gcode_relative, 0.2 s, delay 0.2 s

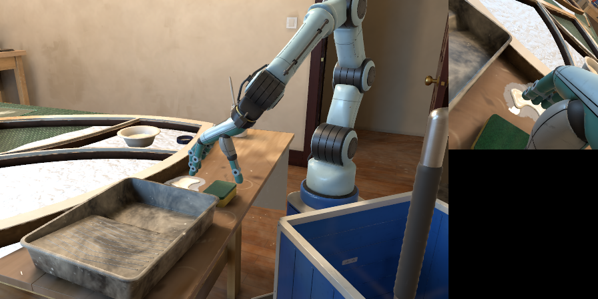R 123 471 853, 0 0 -100, 71 71 0, 114, tips 18 -12 147, 25 121 149, 5 124 149, -15 124 144, -33 121 123. Camera -740 768 1251, 88 -33 -34, -35 -94 0

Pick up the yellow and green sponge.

G91 G1 X-0.2 Y0.1 Z-16.1 A0.0 B0.0 C0.0 S88.2
M100 (thumb) 0.2 7.0 0.0
M100 (index) -0.1 -6.5 0.3
M100 (middle) 0.1 -6.8 0.0
M100 (ring) 0.1 -6.5 0.1
M100 (little) -0.1 -4.8 1.9
